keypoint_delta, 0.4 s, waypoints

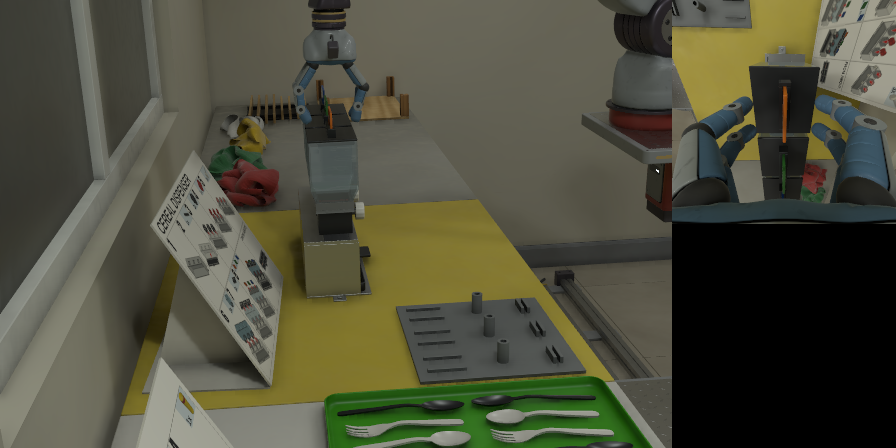R -23 320 1536, -3 100 -1, -99 -3 -11, 69, tips 19 -42 147, 18 43 147, -18 42 147, -18 -43 146. Base. Camera 649, -1 33 95, 100 4 0

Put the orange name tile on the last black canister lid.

R500490500504500500496500500t500500500i500501500m500500500r500500500 B500500500
